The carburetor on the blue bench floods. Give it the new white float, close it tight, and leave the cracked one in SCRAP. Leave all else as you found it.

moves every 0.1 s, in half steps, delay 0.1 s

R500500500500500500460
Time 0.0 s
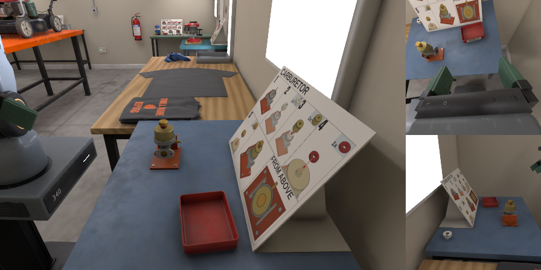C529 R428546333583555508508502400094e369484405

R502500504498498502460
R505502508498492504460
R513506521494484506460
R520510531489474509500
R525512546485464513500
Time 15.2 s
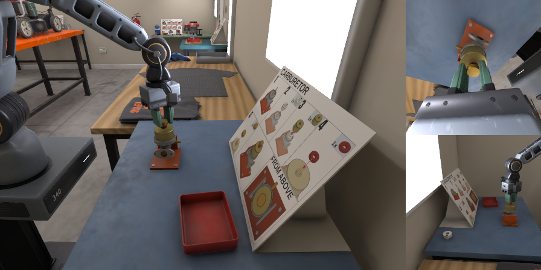C529 R472576406500600500434500425025e399486390

R500496500498392500500
R500496500498424500500
hold
R500496500500494500500
hold
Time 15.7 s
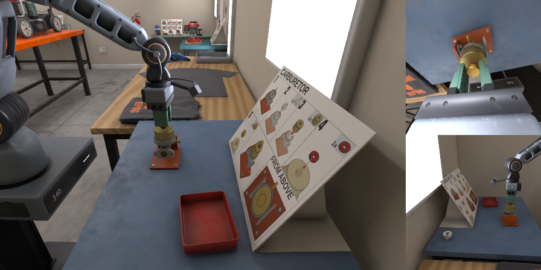C529 R472576406500600500492500400025e399486390

hold
R500500500
hold
hold
hold
R500500500500500500510
R500500500500500500509
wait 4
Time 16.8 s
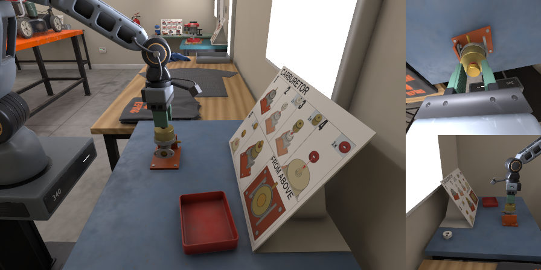C529 R472576406500600500492500400034e399486390

hold
R500498500500528500500
R500496500500572500500
R500496500500602500500
R500498500500610500500
R500500500502610500500
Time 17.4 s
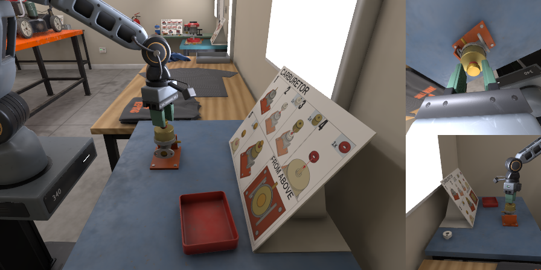C529 R472576406500600500442500419034e399486390

R500500500502612500500
R500500500502612500500
R500500500500610500500
R500502500500610500500
R500502500502612500500
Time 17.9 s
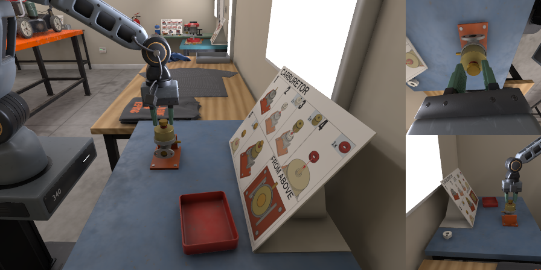C529 R472576406500600500400500506034e399486390

R500500500502612500500
R500500498502610500500
R500500500500610500500
R500500500500612500500
R500500500502612500500
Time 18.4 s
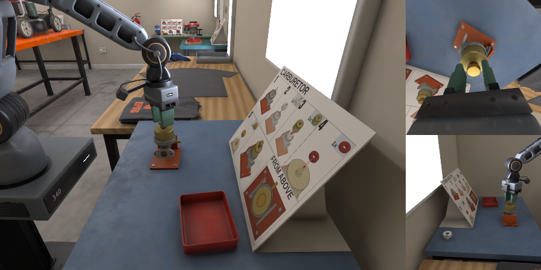C529 R472576406500600500453500588034e399486390

R500500500502610500500
R500500500502610500500
R500500500500612500500
R500500500500612500500
R500500500502610498500
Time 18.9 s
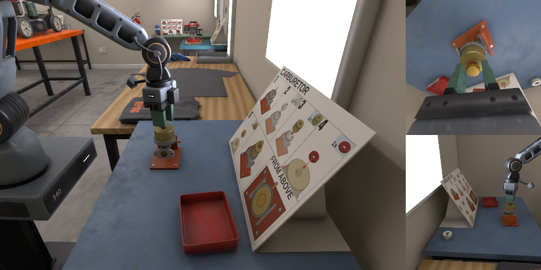C529 R472576406500600500551500586034e399486390

R500500500502610498500
R500500500502612500500
R500500500502612500500
R500500500500610500500
R498500500500610500500
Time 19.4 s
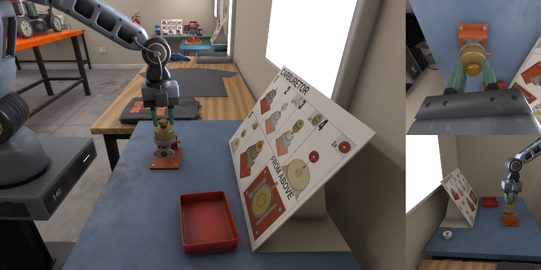C529 R472576406500600500600500502034e399486390

R500502500502612500500
R500500500502612500500
R500500500502610500500
R500500500500582500500
R500500500500540500500
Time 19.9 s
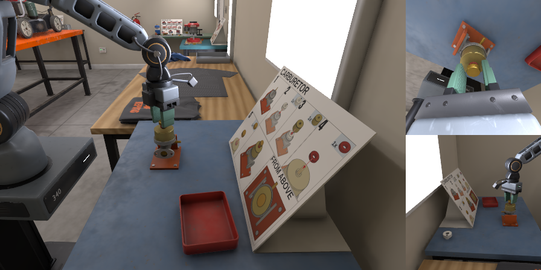C529 R472576406500600500557500418034e399486390

R500500500
R500500500500500500466
hold
hold
hold
hold
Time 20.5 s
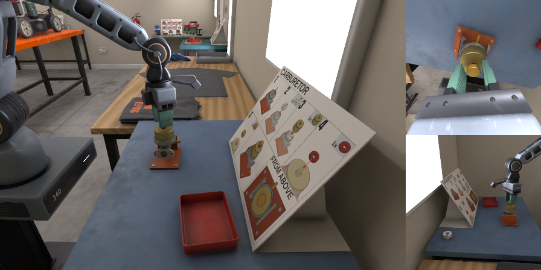C529 R472576406500600500549500413031e399486390

hold
hold
R500500500500472500500
R500498500500428500500
R500496500498398500500
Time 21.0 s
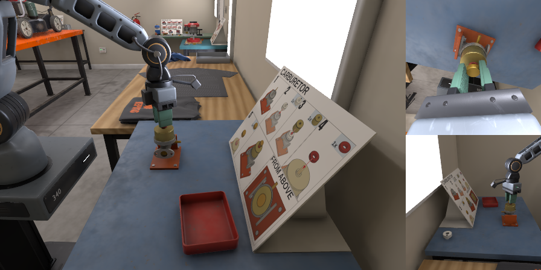C529 R472576406500600500561500421025e399486390

R500496500498390500500
R500494500498390500500
R500494500498390500500
R500494500498388500500
R500494500500388500500
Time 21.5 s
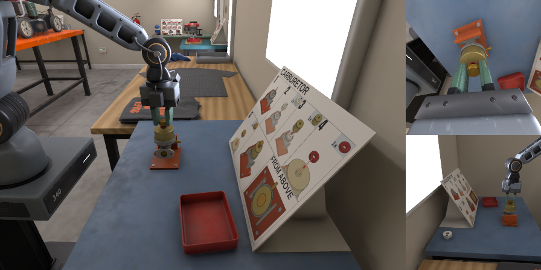C529 R472576406500600500600500508025e399486390

R500494500500388500500
R500494500498388500500
R500494500498390500500
R500494500498390500500
R500494500498388500500
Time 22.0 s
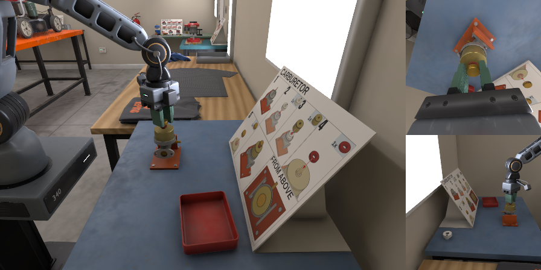C529 R472576406500600500545500589025e399486390

R500494500498388500500
R500494500498390500500
R500494500498390500500
R500494500498388500500
R500494500498388500500
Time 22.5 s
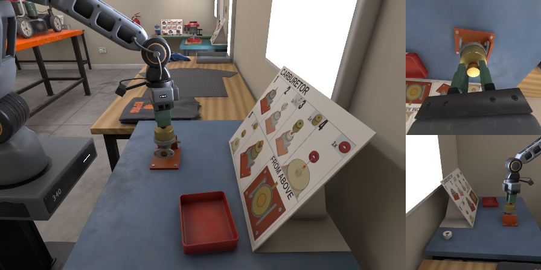C529 R472576406500600501448499586025e399486390

R500494500498388500500
R500494500498388498500
R500496500498390498500
R500496500498390498500
R500496500498388498500
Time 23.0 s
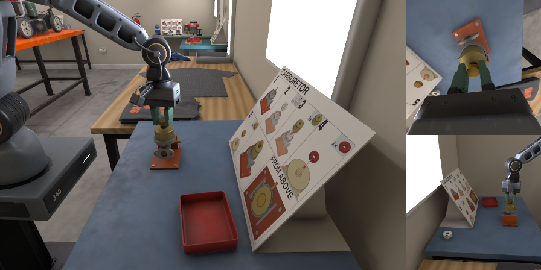C529 R472576406499600501400499501025e399486390

R500496500498388498500
R500496500498388498500
R500496500498390498500
R500496500498390500500
R500496500498390500500
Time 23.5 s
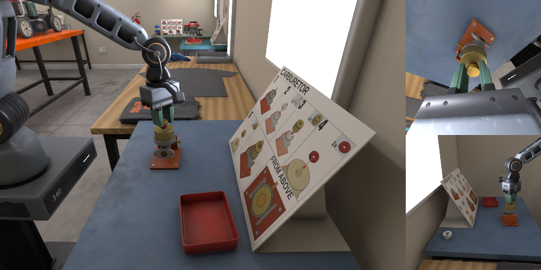C529 R472576406500600500446500416025e399486390

R500496500500416500500
R500496500500460500500
hold
hold
R500500500
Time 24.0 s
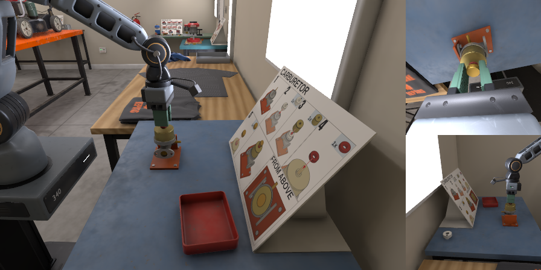C529 R472576406500600500491500400025e399486390

hold
hold
hold
R500500500500500500510
R500500500500500500509
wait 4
R500500500500504500500
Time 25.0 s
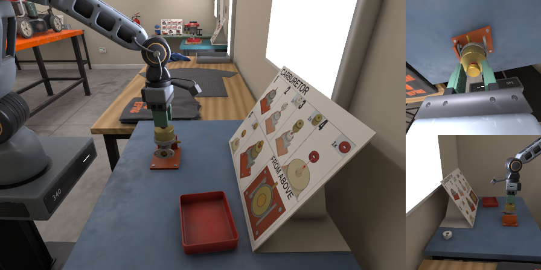C529 R472576406500600500491500400034e399486390

R500498500500540500500
R500496500500582500500
R500496500500606500500
R500498500502612500500
R500500500502612500500
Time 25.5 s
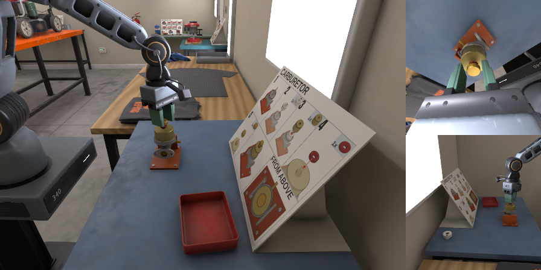C529 R472575406500600500429500429034e399486390

R500500500502610500500
R500500500500610500500
R500500500500612500500
R500500500502612500500
R500502500502610500500
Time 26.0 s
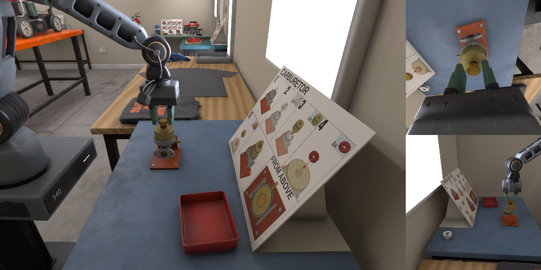C529 R472576406500600500403500523034e399486390

R500502498502610500500
R500500500502612500500
R500500500502612500500
R500500500500610500500
R500500500500610500500
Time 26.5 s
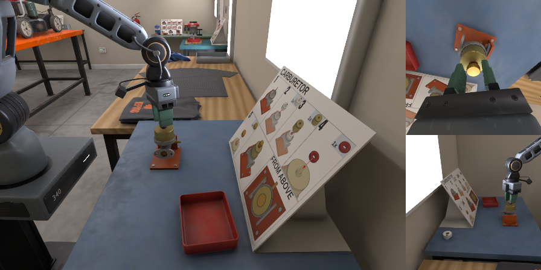C529 R472576406500600500468500595034e399486390

R500500500502612500500
R500500500502612500500
R500500500502610500500
R500500500500610500500
R500500500500612500500
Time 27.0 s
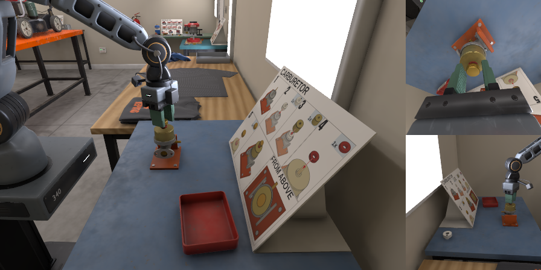C529 R472576406500600500564500577034e399486390

R500500500502612500500
R500500500502610498500
R500500500500610498500
R500500500500610500500
R500500500502612500500
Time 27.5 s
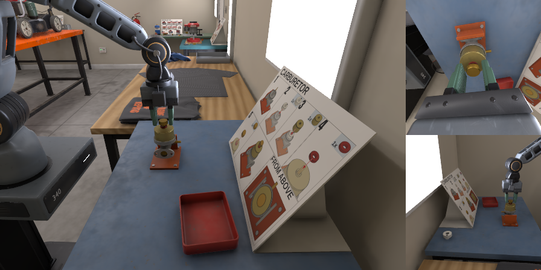C529 R472576406500600499599500487034e399486390

R500500498502612500500
R500500500502612500500
R500500500502606500500
R500500500500570500500
R500500500500528500500
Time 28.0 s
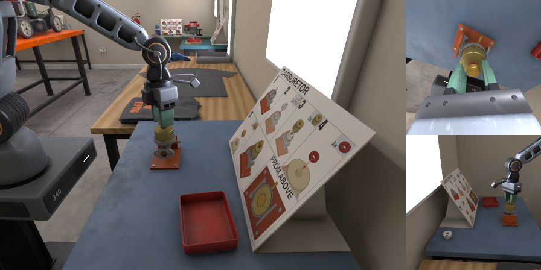C529 R472576406500600500550500414034e399486390

hold
R500500500500500500466
hold
hold
hold
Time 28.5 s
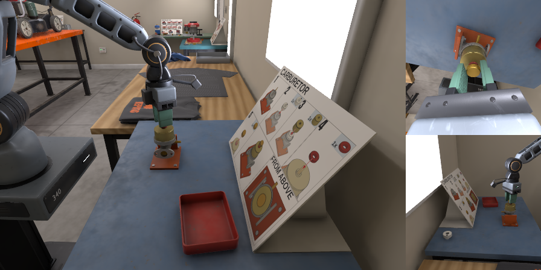C529 R472576406500600500548500412025e399486390

hold
hold
R500500500500494500500
R500500500500458500500
R500498500498416500500
R500496500498394500500
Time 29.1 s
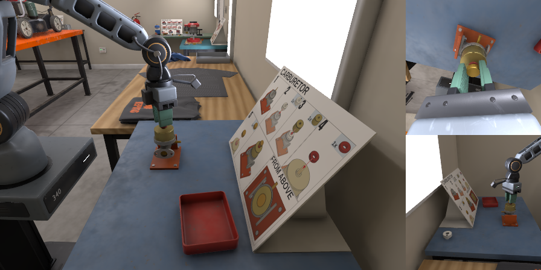C529 R472576406500600500565500424025e399486390

R500496500498390500500
R500496500498390498500
R500496500498390500500
R500496498498388500500
R500496498500388500500
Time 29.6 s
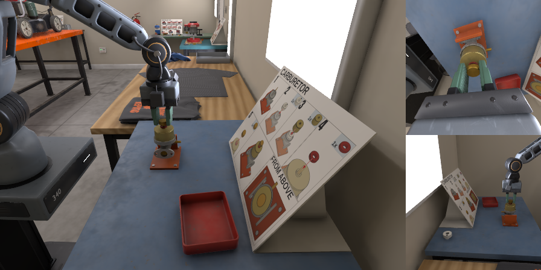C529 R472576406500600500599500514025e399486390

R500496498500388500500
R500496500498390500500
R500496500498390500500
R500496500498388500500
R500496500498388500500
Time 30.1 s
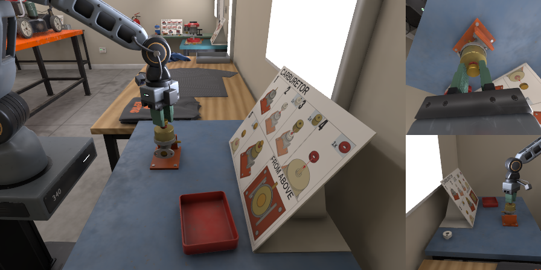C529 R472576406500600500540500592025e399486390

R502496500498388500500
R502496500498390500500
R502496500498390500500
R502496500498388500500
R502496500498388498500
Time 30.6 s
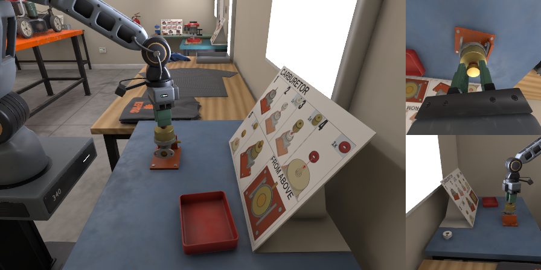C529 R472576406499600500443499582025e399486390

R502496500498388498500
R500496500498390498500
R500496500498390498500
R500496500498388498500
R500496500498388498500
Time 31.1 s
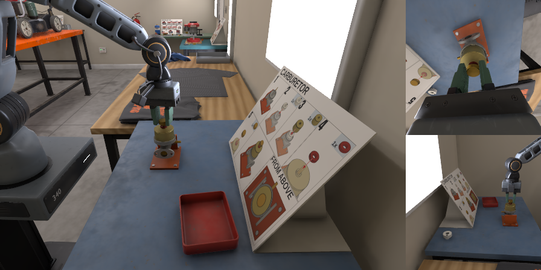C529 R472576406499600500400499495025e399486390

R500496500498388498500
R500496500498388498500
R500496500498390500500
R500496500498390500500
R500496500500394500500
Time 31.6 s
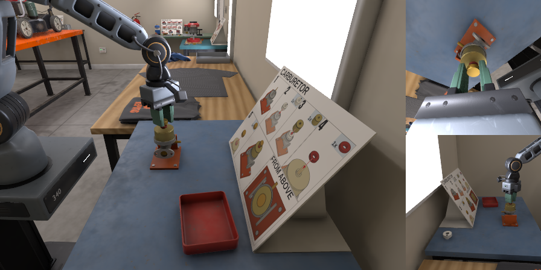C529 R472576406500600500452500412025e399486390

R500496500500430500500
R500496500500472500500
R500496500500494500500
hold
R500500500
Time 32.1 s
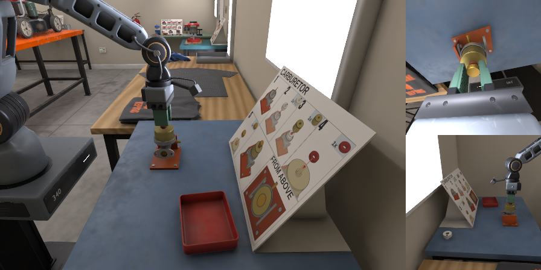C529 R472576406500600500492500400025e399486390

hold
hold
hold
R500500500500500500510
R500500500500500500509
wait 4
R500500500500502500500
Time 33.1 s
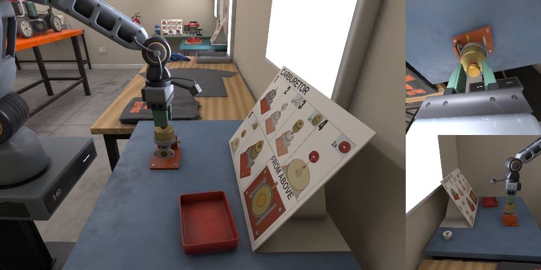C529 R472576406500600500492500400034e399486390

R500498500500532500500
R500496500500576500500
R500496500500602500500
R500498500502610500500
R500500500502612500500
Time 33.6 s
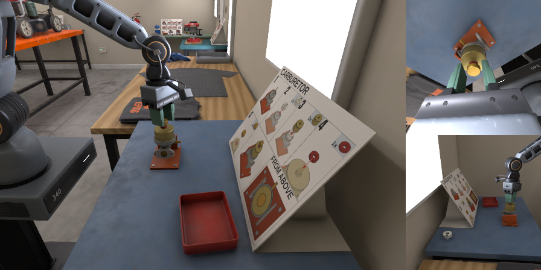C529 R472575406500600500432500426034e399486390

R500502500500612500500
R500502500500610500500
R500500500502610500500
R498500498502612500500
R500500500500612500500
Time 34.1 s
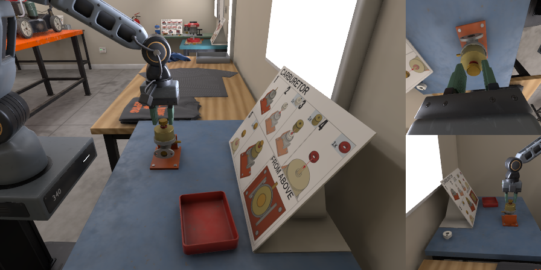C529 R472575406500600500402500519034e399486390

R500500500500610500500
R500500500502610500500
R500500500502612500500
R500500500502612500500
R500500500500610500500
